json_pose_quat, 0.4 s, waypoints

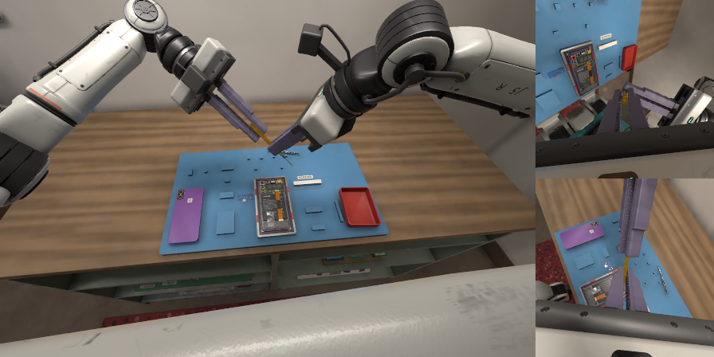R 438 -68 194, 32 46 -83, 82 -58 0, 6. L 464 -32 215, -46 -66 -59, 16 -71 68, 13. Base. Head -8 54. Camera 142 -10 499, 58 -8 -81, -13 -99 0
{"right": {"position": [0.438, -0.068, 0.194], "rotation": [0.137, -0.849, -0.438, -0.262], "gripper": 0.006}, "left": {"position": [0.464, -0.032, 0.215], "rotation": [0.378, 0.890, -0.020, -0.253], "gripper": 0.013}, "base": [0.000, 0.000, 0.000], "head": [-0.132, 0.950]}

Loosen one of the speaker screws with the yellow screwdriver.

{"right": {"position": [0.438, -0.068, 0.195], "gripper": 0.020}, "left": {"gripper": 0.000}, "head": [-0.134, 0.949]}
